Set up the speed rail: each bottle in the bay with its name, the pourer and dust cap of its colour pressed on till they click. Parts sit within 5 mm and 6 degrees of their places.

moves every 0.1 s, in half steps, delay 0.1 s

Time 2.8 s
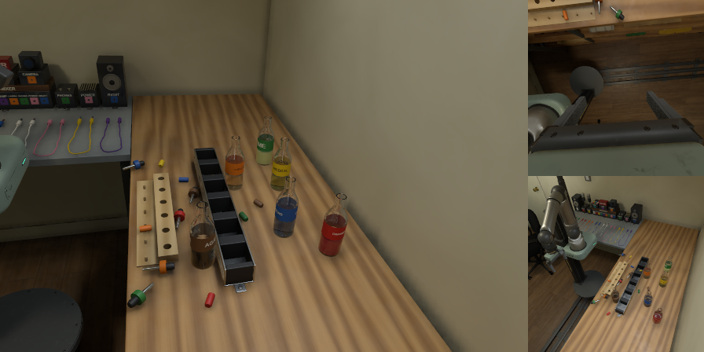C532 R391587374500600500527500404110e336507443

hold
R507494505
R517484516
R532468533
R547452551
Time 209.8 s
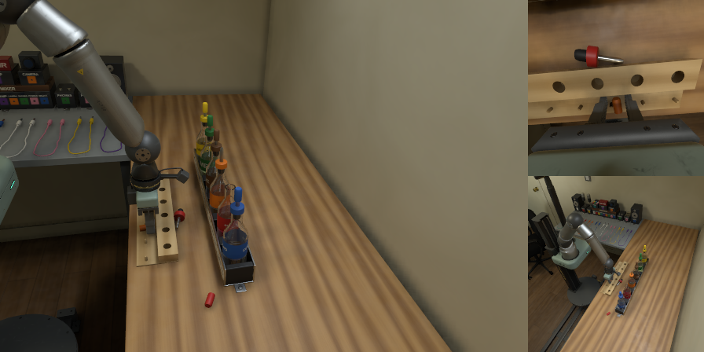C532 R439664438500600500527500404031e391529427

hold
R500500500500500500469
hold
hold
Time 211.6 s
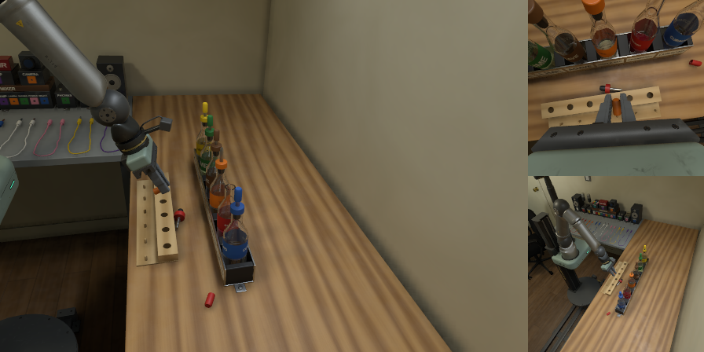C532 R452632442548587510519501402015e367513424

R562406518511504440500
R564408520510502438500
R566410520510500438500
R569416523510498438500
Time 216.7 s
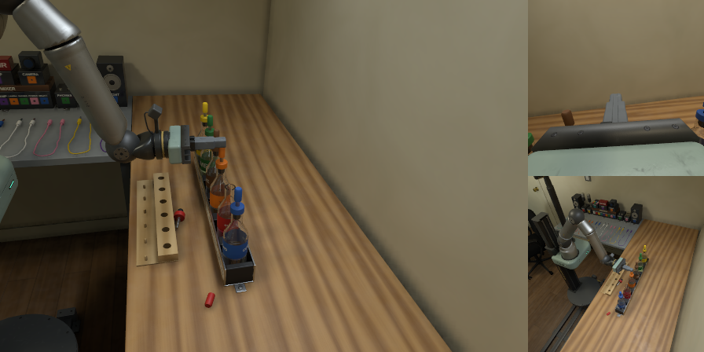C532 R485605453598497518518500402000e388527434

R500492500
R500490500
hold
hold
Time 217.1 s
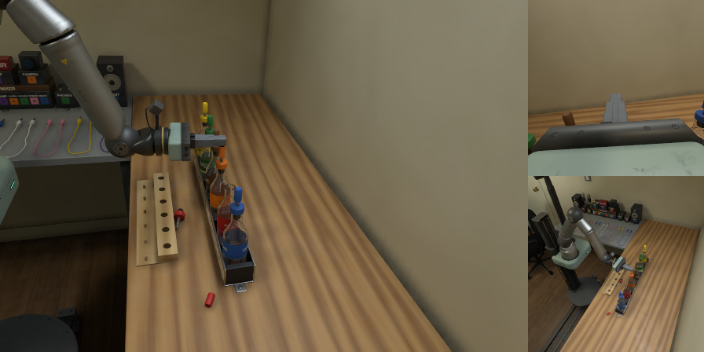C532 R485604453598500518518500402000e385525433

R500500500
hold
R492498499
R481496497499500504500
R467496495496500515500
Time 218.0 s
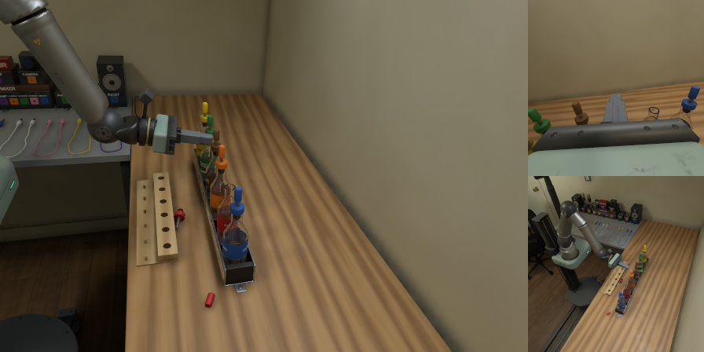C532 R476604451597519517517500401000e372516431

R452542493490504562500
R459546496491506560500
R465548497493506556500
R472544500494506550500
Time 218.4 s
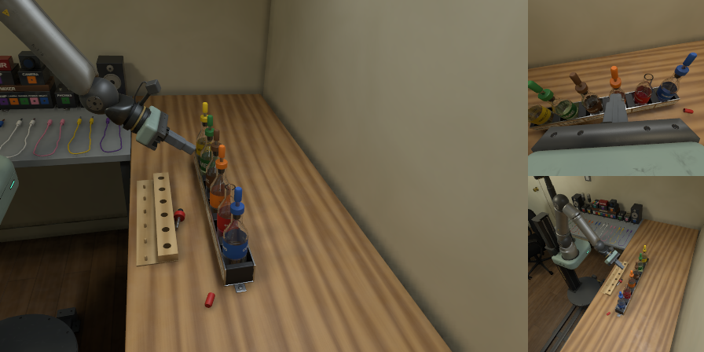C532 R465612449579560511514500401000e359510431

R478538502496508541500
R482532501497510535500e512512551
R483534497497512535500e519516542
R481544495498518541500
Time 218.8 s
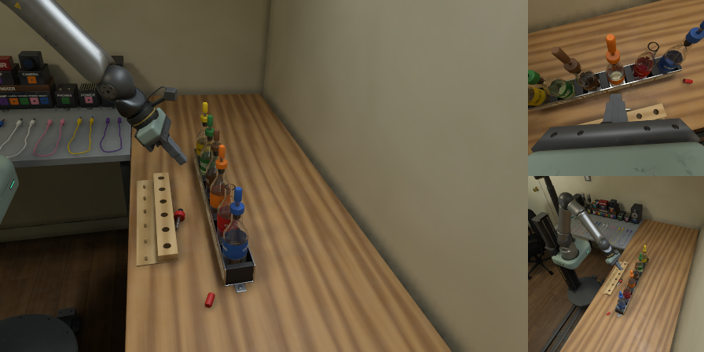C532 R460621450556583505509500400000e359512441

R477556498500526551500
R481562497502530552500
R486560498504530550500
R488554500504524540500
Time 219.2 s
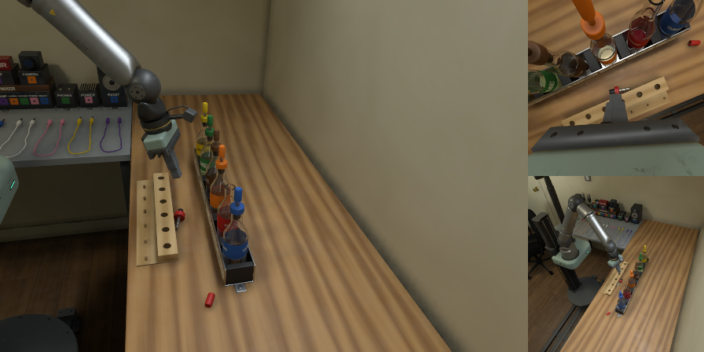C532 R456632449524597498490500400000e370520451

R492546501507518529500
R496532501505510517500
R498520500501504506500
R498510500500502502500
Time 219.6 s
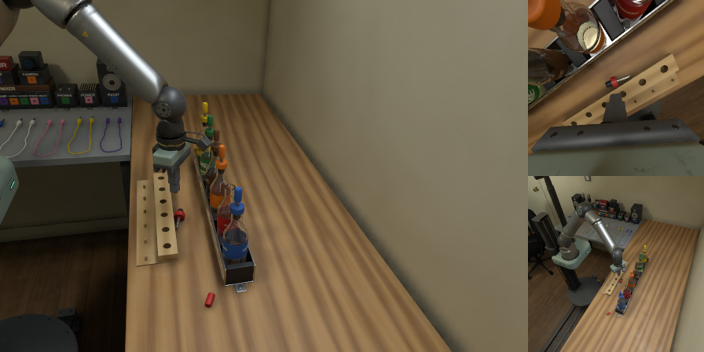C532 R454642449501600500476500403000e382528454

hold
hold
hold
hold
R500514502
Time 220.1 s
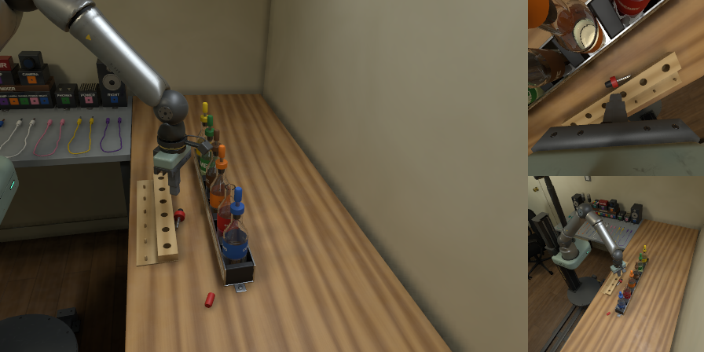C532 R454643449500600500475500403000e383529455

R500532502
R500548502500500498500
R500554502
R500546502
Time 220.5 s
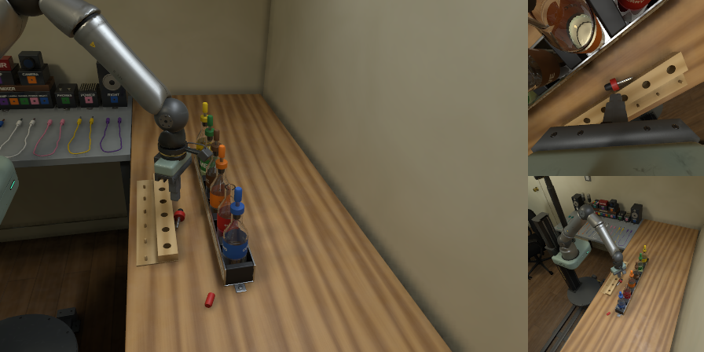C532 R454650449500600500475500403000e386532456

R502534500
R500524500
R500518500
R500510500
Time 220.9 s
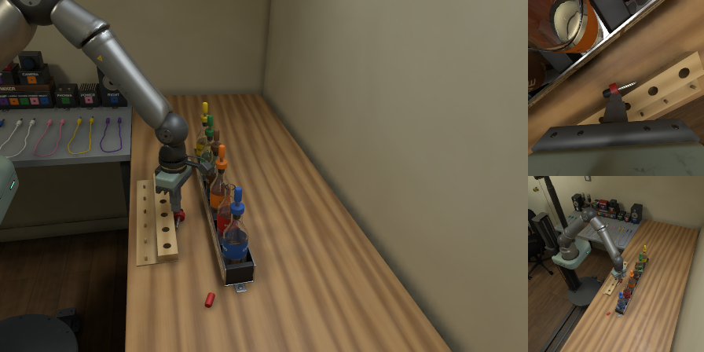C532 R454658450500600500475500403000e390536456

hold
R506506499
R514506500
R516506499
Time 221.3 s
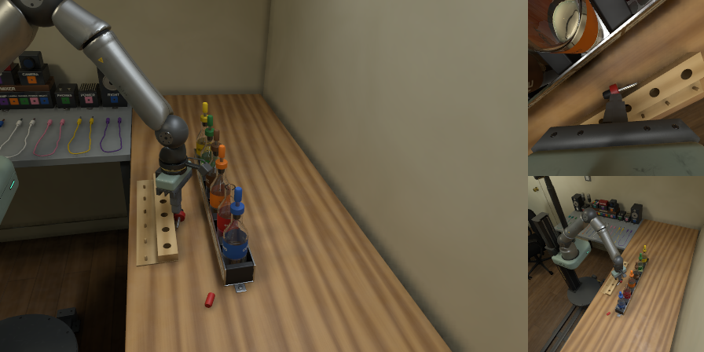C532 R454658450501600500476500403000e390536456

R516506499
R516506499
R518506501
R516506499
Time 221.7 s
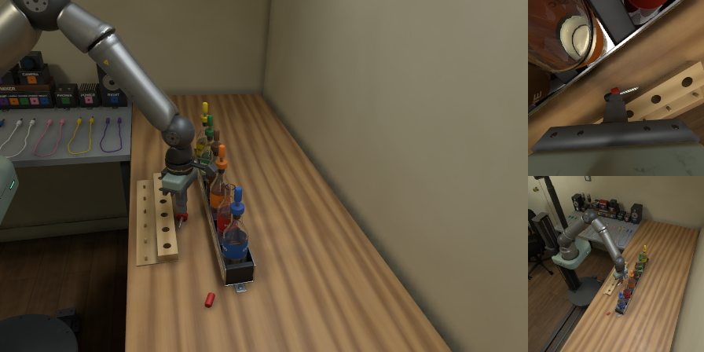C532 R458658450501600500476500403000e392538456

R516506499
R508506501
hold
R500498500
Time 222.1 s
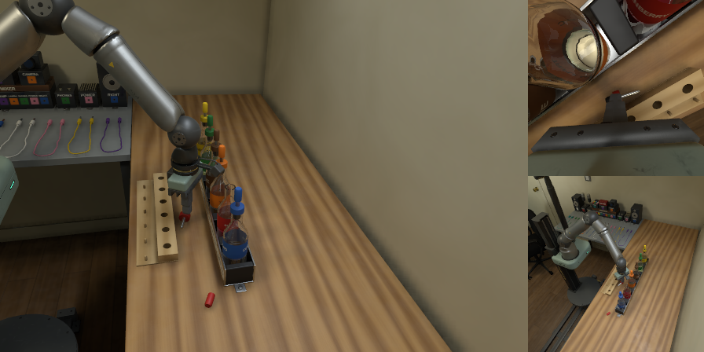C532 R461658450501600500475500403000e394540456

R500492500
R500484500e493494505
R500478500500502500500e491492506
R500472500500506500500e488488502
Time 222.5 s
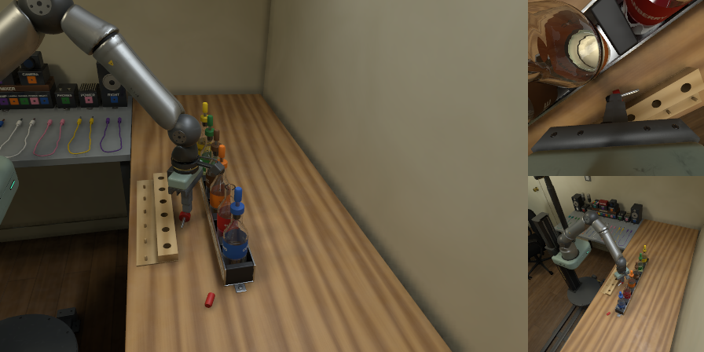C532 R461657450500600500475500403000e393539457

R500466498500510500500e486484498
R499464496502522502500e486486500
R499466494503536504500
R498476490501548504500
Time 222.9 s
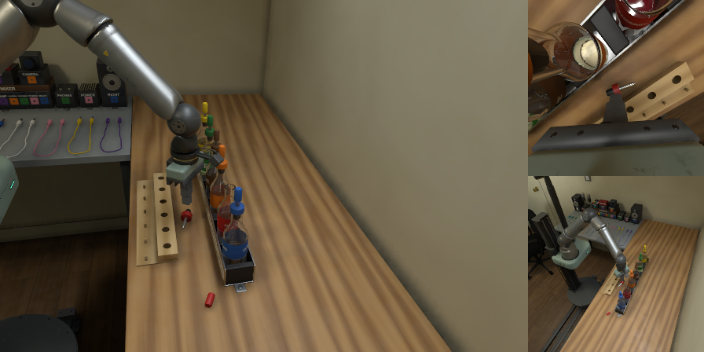C532 R461650449500600500466500406000e390536457

R496484488501558504500
R496490486503564504500
R497492484505564503516
R498496486505564503500
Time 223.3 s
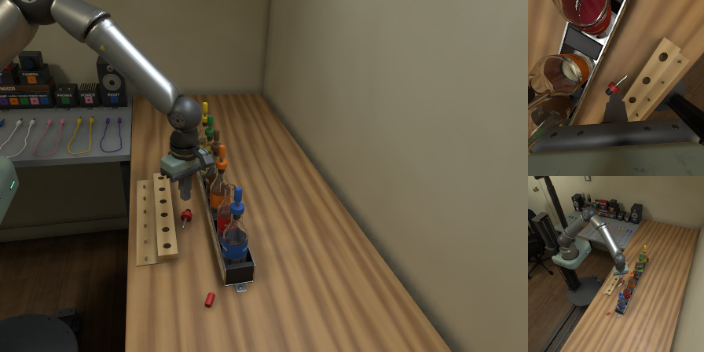C532 R461645447498600502430500428000e388535458

R496498488504566501500
R496504490504562501500
R498510490504554501500
R499518494502544502500
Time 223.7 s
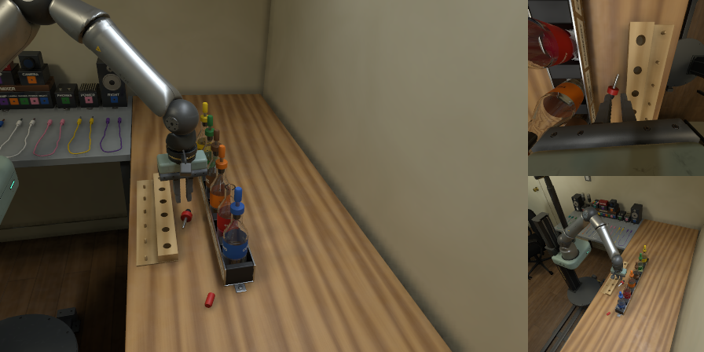C532 R460645444498600507405500470016e388536459

R500520498502532500500
R500518502500516500500
R500514500500506500500
hold
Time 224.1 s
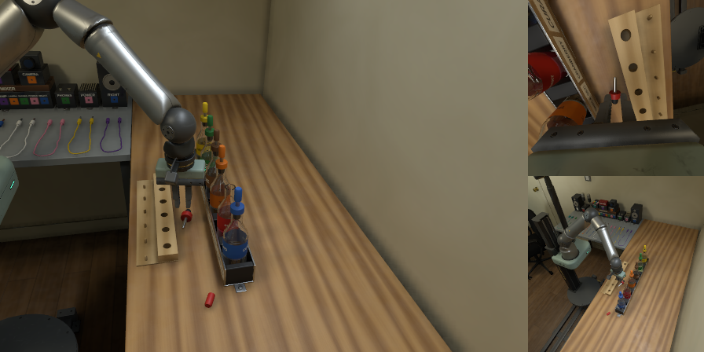C532 R460649443500600508400500495016e390538461

hold
R500500502
hold
hold
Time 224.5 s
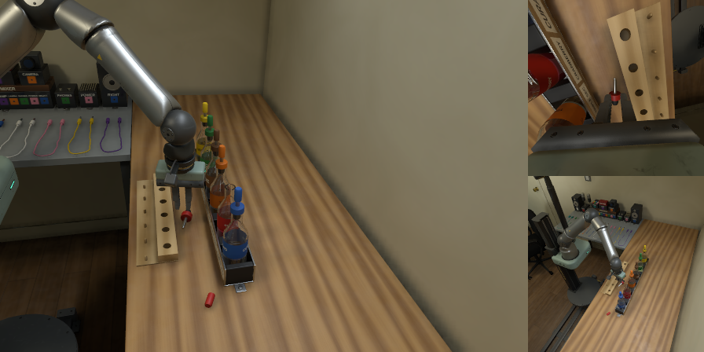C532 R460650443500600509400500495016e390538461

hold
R500512502500504500500
R502526502500510500500e510518513
R503540504500512500500
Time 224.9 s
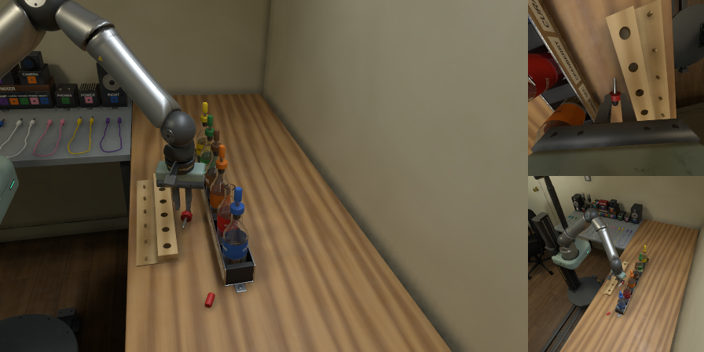C532 R460652444500600509400500498016e390539461

R501548506500510500500
R501546504
R500540502
R500528502
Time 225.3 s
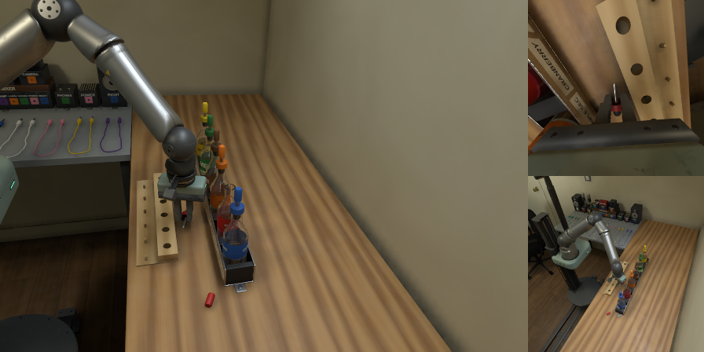C532 R460661445500600509400500503016e394544463

R500516502
hold
R500502500
R500500500500500500484
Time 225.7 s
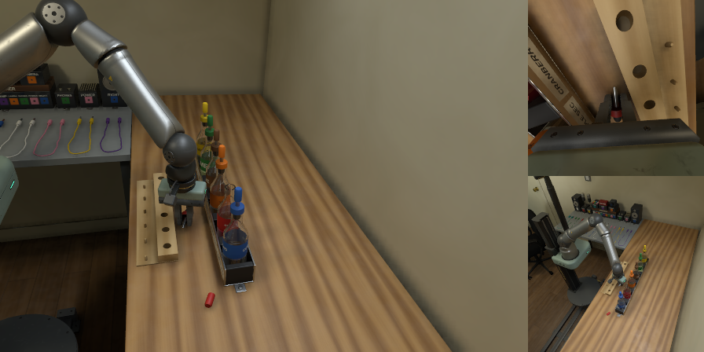C532 R460665445501600509400500503016e396546463

hold
hold
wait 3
R500494500
R500486498
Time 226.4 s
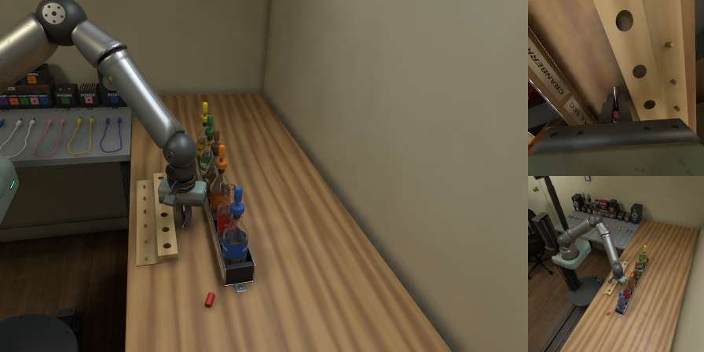C532 R460665445501600509400500503008e396546463

R501472494498494500500
R502458489494488501500
R505446481488476500500
R508440472482464499500
